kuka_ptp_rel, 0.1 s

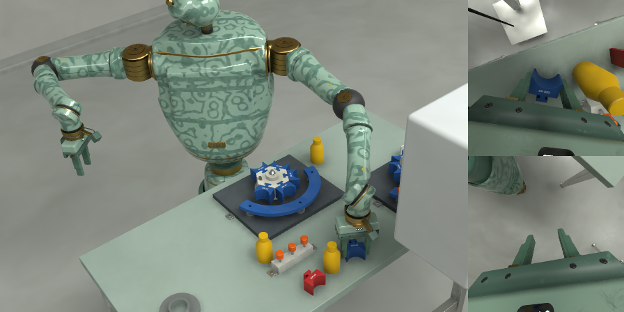R joints 89 90 -85 127 123 -107 -12, 334 -404 149, 0 0 -100, 99 -12 0, 47. L joints 91 41 -116 48 129 -78 35, 581 431 15, 1 0 -100, 16 -99 0, 54. Torso joints 353. Base. Camera 1765 278 1244, -80 -11 -59, -7 99 -8

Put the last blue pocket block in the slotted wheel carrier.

R: PTP_REL {A1 0.00, A2 0.05, A3 0.00, A4 0.03, A5 -0.01, A6 0.02, A7 -0.03}
L: PTP_REL {A1 0.39, A2 0.50, A3 -0.02, A4 0.94, A5 -0.25, A6 0.40, A7 0.67}
L: GRIP(44.0)
